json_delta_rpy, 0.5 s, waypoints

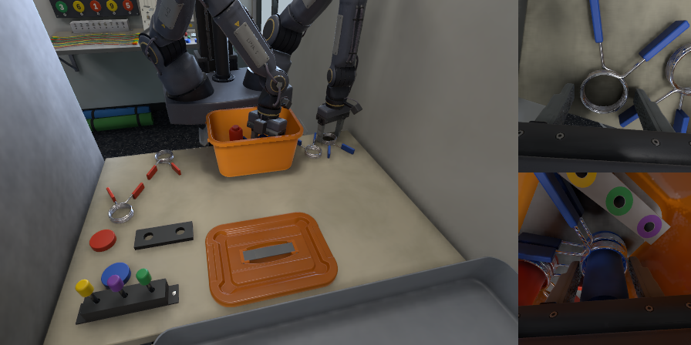R 367 28 56, 10 -16 -98, 82 57 -1, 59. L 299 310 23, 0 0 -100, 19 -98 0, 74. Base. Camera 1025 -209 557, -72 25 -64, 32 95 1

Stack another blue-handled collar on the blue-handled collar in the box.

{"right": {"position": {"x": 0.0, "y": -0.4, "z": -0.7}, "rotation": {"roll": 0.0, "pitch": 0.1, "yaw": 0.0}, "grip": 0.67}, "left": {"position": {"x": -0.2, "y": 0.6, "z": 0.2}, "grip": 0.48}}
